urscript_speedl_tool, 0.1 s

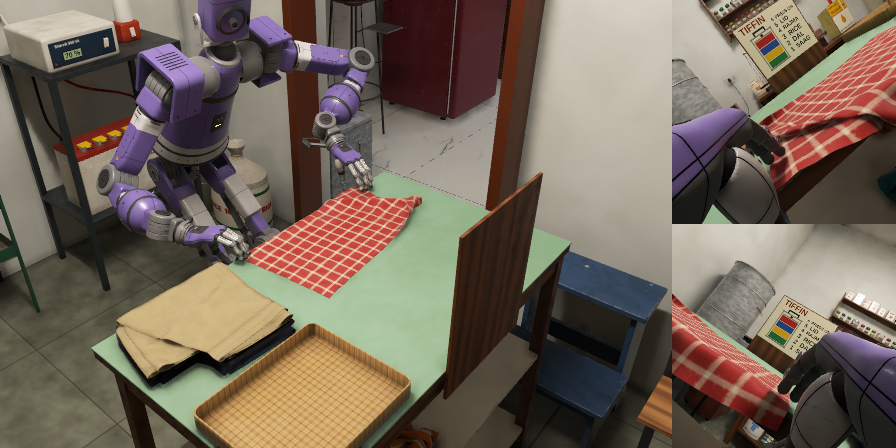R -270 971 1355, 66 71 -25, 66 -71 -25, 50, tips 15 14 124, 21 79 125, 4 79 125, -12 80 122. L 35 968 1712, 24 91 -35, -51 42 75, 90, tips 15 5 125, 21 -100 125, 4 -99 125, -12 -100 122. Base. Camera 1766, -1 54 84, 100 2 0

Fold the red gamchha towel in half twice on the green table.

speedl(in_tool([-0.005, -0.016, 0.021, 0.00, 0.00, 0.00]), a=5) # right
rq_move(121) # right
set_thumb([0.000, 0.000, 0.000]) # right
set_index([0.000, 0.000, 0.000]) # right
set_middle([0.000, 0.000, 0.000]) # right
set_ring([0.000, 0.000, 0.000]) # right
speedl(in_tool([-0.003, 0.001, 0.034, 0.00, 0.00, 0.00]), a=5) # left
rq_move(16) # left
set_thumb([0.000, 0.000, 0.000]) # left
set_index([0.000, 0.000, 0.000]) # left
set_middle([0.000, 0.000, 0.000]) # left
set_ring([0.000, 0.000, 0.000]) # left
set_base([0.000, 0.000, 0.00])
